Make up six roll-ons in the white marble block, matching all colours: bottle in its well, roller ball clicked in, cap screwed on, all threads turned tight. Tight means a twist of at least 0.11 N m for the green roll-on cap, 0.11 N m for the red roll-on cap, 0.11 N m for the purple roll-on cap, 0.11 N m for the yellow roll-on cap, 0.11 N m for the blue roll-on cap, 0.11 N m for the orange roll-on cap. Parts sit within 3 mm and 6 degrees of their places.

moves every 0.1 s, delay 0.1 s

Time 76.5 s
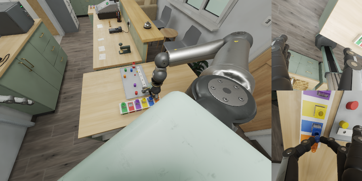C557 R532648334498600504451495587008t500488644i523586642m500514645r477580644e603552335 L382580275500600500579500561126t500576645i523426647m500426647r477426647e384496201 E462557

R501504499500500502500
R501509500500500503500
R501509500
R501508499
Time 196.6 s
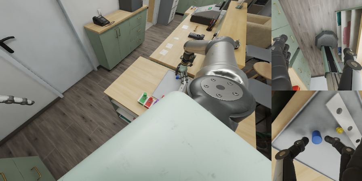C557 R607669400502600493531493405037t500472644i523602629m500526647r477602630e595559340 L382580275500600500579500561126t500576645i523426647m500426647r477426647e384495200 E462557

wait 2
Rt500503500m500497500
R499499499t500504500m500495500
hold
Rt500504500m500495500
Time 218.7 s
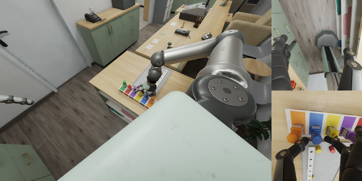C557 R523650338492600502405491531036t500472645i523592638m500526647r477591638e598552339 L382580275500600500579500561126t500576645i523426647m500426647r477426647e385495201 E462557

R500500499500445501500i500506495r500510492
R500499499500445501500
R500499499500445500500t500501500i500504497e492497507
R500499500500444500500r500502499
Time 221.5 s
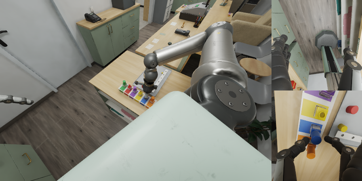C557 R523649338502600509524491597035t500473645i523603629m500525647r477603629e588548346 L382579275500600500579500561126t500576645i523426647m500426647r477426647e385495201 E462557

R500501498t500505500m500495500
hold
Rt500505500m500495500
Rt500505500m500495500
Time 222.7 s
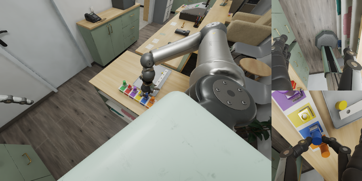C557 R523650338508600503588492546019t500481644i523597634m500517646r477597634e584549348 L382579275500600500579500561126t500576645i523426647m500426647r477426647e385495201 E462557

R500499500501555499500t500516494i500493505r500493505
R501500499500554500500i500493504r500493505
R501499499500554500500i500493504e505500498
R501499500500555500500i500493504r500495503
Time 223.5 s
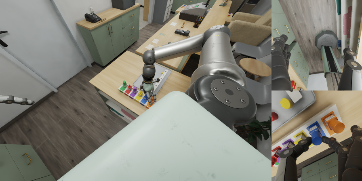C557 R523651338503600492538491408019t500481644i523582644m500517646r477586642e588551346 L382580275500600500579500561126t500576645i523426647m500426647r477426647e385495201 E462557

R501499499500553499500i500497501r500499500
R501499498500548499500
R501500498500541500500
R500499499500533500500r500497501
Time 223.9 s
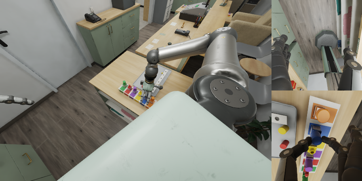C557 R523651338497600492464491407019t500481644i523578645m500517646r477584642e593551343 L382580275500600500579500561126t500576645i523426647m500426647r477426647e384495201 E462557

R500499498500527500500
R500500498500525500500r500495502
R500499499500525500500m500475489r500495502
R500499499500525500500
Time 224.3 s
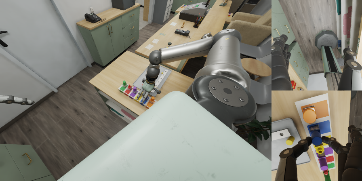C557 R523651338494600494429491430019t500481644i523578645m500517646r477580644e596552341 L382580275500600500579500561126t500576645i523426647m500426647r477426647e384495201 E462557

R500499498500525500500
R501499498500525500500
R500499498500525500500
R500499499500524500500e499497501
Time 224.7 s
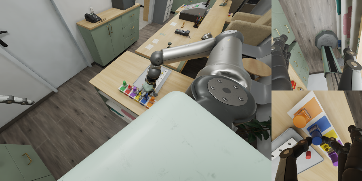C557 R523651338492600496408491462019t500481644i523578645m500517646r477578645e598553339 L382580275500600500579500561126t500576645i523426647m500426647r477426647e384495201 E462557

R500500499500524500500
R500499499500525500500
R500499498500525500500
R500500498500525500500
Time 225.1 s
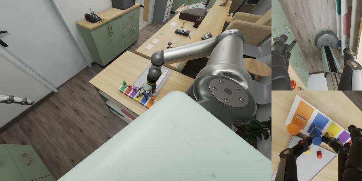C557 R523651338491600500400491499019t500481644i523578645m500517646r477578645e598552339 L382580275500600500579500561126t500576645i523426647m500426647r477426647e385495201 E462557

R500499498500524500500
R500499498500518500500
R500500497500511500500
R500499497500509500500
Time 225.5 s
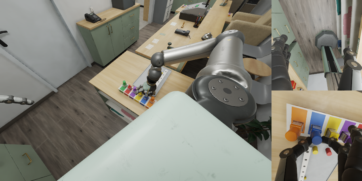C557 R523651338491600502405491529018t500481644i523578645m500517646r477578645e598552339 L382580275500600500579500561126t500576645i523426647m500426647r477426647e384495201 E462557

R500499498500509500500
R500499499500496500500
hold
hold
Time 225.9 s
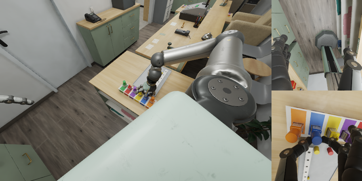C557 R523651338491600502405491531018t500481644i523578645m500517646r477578645e598553339 L382580275500600500579500561126t500576645i523426647m500426647r477426647e385495201 E462557

hold
hold
R500499499500506500500
R500499499500511500500
R500499499501511500500
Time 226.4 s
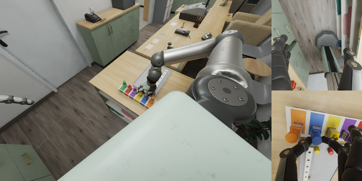C557 R523651338492600503407491536018t500481644i523578645m500517646r477578645e598553339 L382580275500600500579500561126t500576645i523426647m500426647r477426647e385495201 E462557

R500499499501509500500
R500499498500505500500
hold
R500499499500501500500
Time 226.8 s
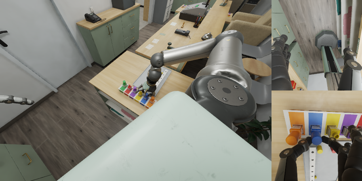C557 R523651338492600504411491545018t500481644i523578645m500517646r477578645e598553339 L382580275500600500579500561126t500576645i523426647m500426647r477426647e384495201 E462557

hold
Rt500512495m500481492
Rt500504499m500493498
Rt500499500m500501500
R500498498
Rt500499500m500501500
R500499499
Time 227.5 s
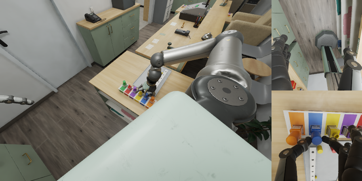C557 R523651338492600504412491546022t500479645i523578645m500519647r477578645e598553339 L382580275500600500579500561126t500576645i523426647m500426647r477426647e385495201 E462557

R500498499t500498500m500501500
R501493499m500501499
R502487502500499500500
R508485512500493500500i500505498m500501500r500505498
R515487523500487500500i500511494r500511494
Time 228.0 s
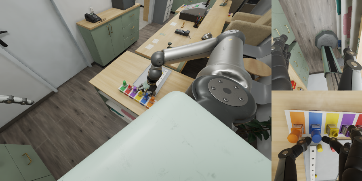C557 R524648339492600504411491546025t500478645i523578645m500520646r477578645e599552338 L382580275500600500579500561126t500576645i523426647m500426647r477426647e385495201 E462557

R523495535500481500500i500514492r500517491
R528502546500476500500i500514492r500516490
R531508550500473499500i500512492r500514490
R531510550500473499500i500511492r500506495
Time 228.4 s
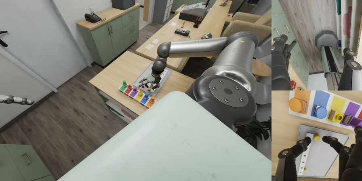C557 R533646354491600501402491520026t500477645i523591638m500521647r477594637e606551333 L382580275500600500579500561126t500576645i523426647m500426647r477426647e384495201 E462557

R530511549501473499500i500506495r500507494
R530511548501473499500i500504497
R530512547501473499500i500504497r500507494
R531512548502473500500r500504496e483499516
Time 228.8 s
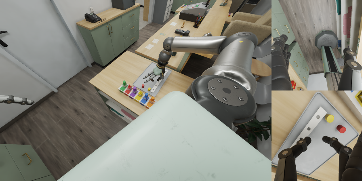C557 R546651376493600497402492479026t500477645i523600631m500521647r477599633e604552334 L382580275500600500579500561126t500576645i523426647m500426647r477426647e384495201 E462557

R531513548502474500500r500503497
R530512549502474499500i500502498r500501499
R530513546501474498500
R528513544501475499500
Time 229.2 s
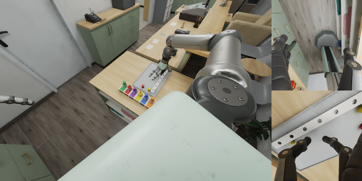C557 R559658397494600496418493443026t500477645i523601631m500521647r477602629e595553341 L382580275500600500579500561126t500576645i523426647m500426647r477426647e384495201 E462557

R523511537502480499500
R518510528502485499500e462512516
R511507516501490499500
R505504507
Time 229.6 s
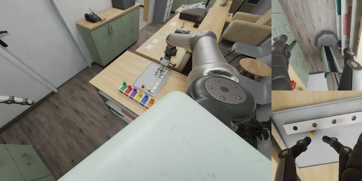C557 R570664414496600495439493421026t500477645i523601631m500521647r477603629e578558349 L382580275500600500579500561126t500576645i523426647m500426647r477426647e384495200 E462557

R502502501501499500500
hold
hold
hold
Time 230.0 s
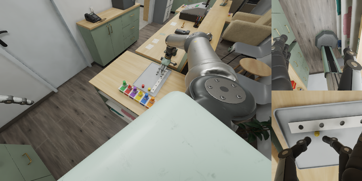C557 R571665416496600495443494418026t500477645i523601631m500521647r477603629e574559351 L382580275500600500579500561126t500576645i523426647m500426647r477426647e385495200 E462557

hold
hold
hold
R499498497
hold
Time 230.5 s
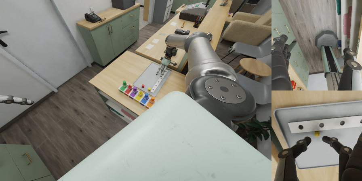C557 R571665416497600495443494418026t500477645i523601631m500521647r477603629e574559351 L382580275500600500579500561126t500576645i523426647m500426647r477426647e385495200 E462557

hold
R500505497
R500513497
R500514497
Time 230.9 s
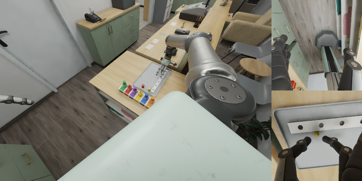C557 R571666416497600495443494418026t500477645i523601631m500521647r477603629e575560351 L382580275500600500579500561126t500576645i523426647m500426647r477426647e384495200 E462557

R500511498
R500506498
hold
hold
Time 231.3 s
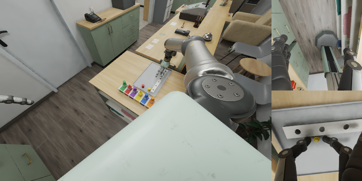C557 R571672415496600495443494418026t500477645i523601631m500521647r477603629e572563351 L382580275500600500579500561126t500576645i523426647m500426647r477426647e385495200 E462557

hold
R500498498t500499500
Rt500501500i500502498m500498500
R500499498t500505500m500495500
R500500499
Ri500502498m500495500
Rt500505500m500495500
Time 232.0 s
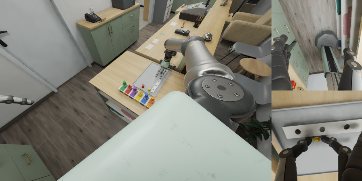C557 R571672416496600495443494418020t500480645i523601631m500518647r477603629e572564351 L382580275500600500579500561126t500576645i523426647m500426647r477426647e384495200 E462557

Rt500505500m500495500
Rm500495500
Rt500501500m500498500
R500497497t500512495i500501499m500480491r500497502
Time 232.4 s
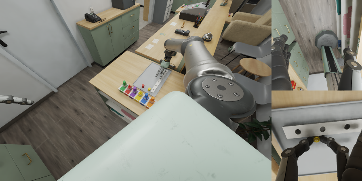C557 R571672416496600495443494418013t500484645i523600631m500514647r477603629e572564351 L382580275500600500579500561126t500576645i523426647m500426647r477426647e385495200 E462557

R499493497t500524487i500498502m500464477r500494505
R497489495t500532481i500495504m500455466r500494505
R490485486i500493505m500457467r500494505
R482481476i500493505m500456467r500494505
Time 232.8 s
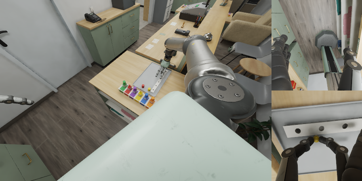C557 R570670415496600495443494418008t500485644i523598633m500511646r477598633e574562350 L382580275500600500579500561126t500576645i523426647m500426647r477426647e385495200 E462557

R472478466i500493505r500493505
R464477458i500493504r500493504
R460477454i500493504r500493504
R459479453i500495503r500493504e516490492
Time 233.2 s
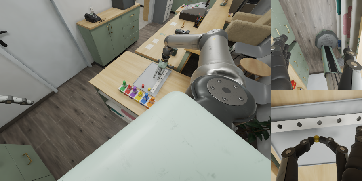C557 R559661402497600496443495418008t500486644i523590639m500511646r477591638e589554344 L382580275500600500579500561126t500576645i523426647m500426647r477426647e384495200 E462557

R460480453i500494503r500493504
R461481453499499501500i500494503r500493504
R461481452i500496502r500494503
R460481453i500496502r500495502
